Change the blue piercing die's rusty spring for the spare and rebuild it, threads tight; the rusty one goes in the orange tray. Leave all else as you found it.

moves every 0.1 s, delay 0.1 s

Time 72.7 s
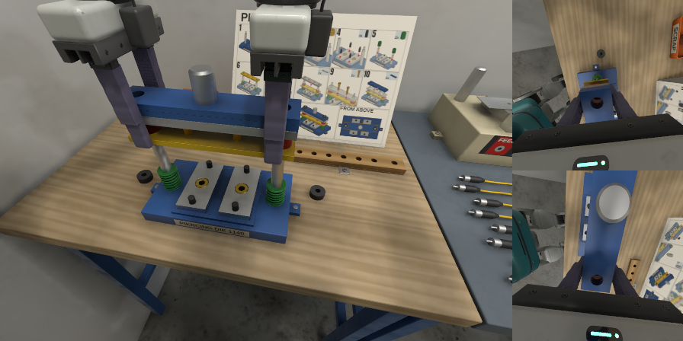C545 R504557318501600499519500598056e574494291 L456557327500600500520500598056e398500279 E497545

R501512499e502505502 L499511499
R501515499e502506503 L499515498e496506501
R500517499e502506504 L499517499e496507502
R501516499e502506504 L500516499e497507502
R501513498e501505503 L499513498e497506502
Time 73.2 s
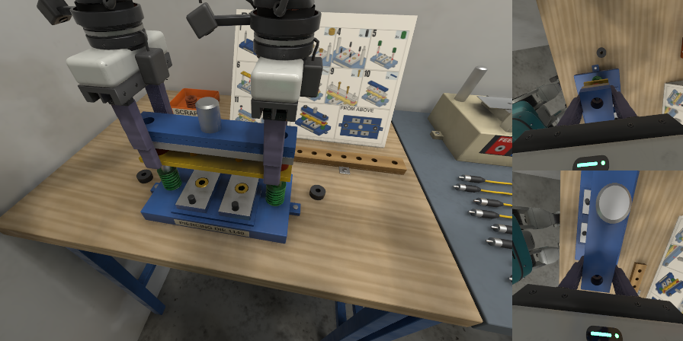C545 R504568318501600499519500598056e575499293 L456568327500600500520500598056e396505281 E497545

R500509499e501504503 L499509499e498504501
R500503499e501502501 L499503499e499502500
R501506498501500500524e501500500 L499505498500500500524
R501502499e501499499 L499502498
hold
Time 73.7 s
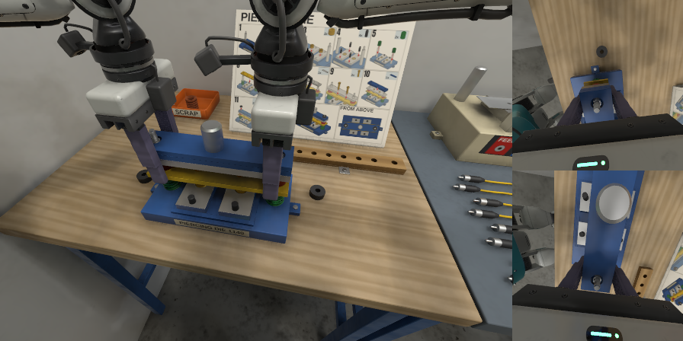C545 R504576318500600500519500598056e575500295 L455575328500600501520499598056e396507282 E497545

R501502499
R501502498500500500500
R500502499
hold
L500501500
